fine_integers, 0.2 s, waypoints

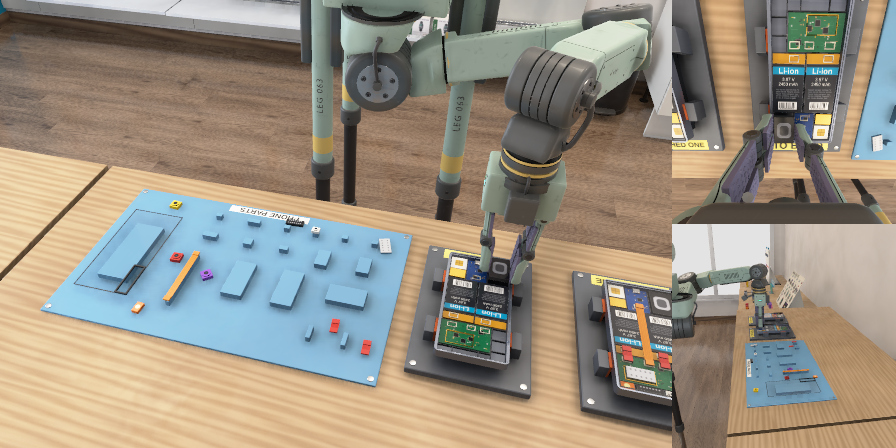R 548 232 917, 0 0 -100, 1 -100 0, 26. Camera 1107 159 1433, -73 -20 -66, -26 97 0
54824,23188,91689,31372,91,8,2563

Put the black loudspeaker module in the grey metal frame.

54818,23227,91475,31396,114,14,2400
